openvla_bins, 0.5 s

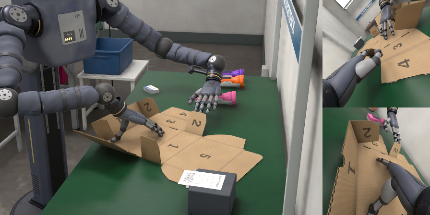R -92 114 1664, 3 93 36, 92 -17 36, 96, tips 12 -37 105, 45 132 106, 3 148 108, -17 132 109, -37 122 87. L 169 29 1816, -2 99 13, 33 -11 94, 47, tips 64 -88 70, 26 -147 92, 7 -152 101, -17 -145 97, -39 -125 83. Base. Camera 1478, -1 -93 -37

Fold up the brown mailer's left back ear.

128 128 128 128 128 128 255 128 128 128 130 128 127 132 130 125 132 125 130 128 128 128 122 128 118 123 127 131 104 128 127 127 130 133 135 123 130 133 128 128 128 128 128 128 128 128 128
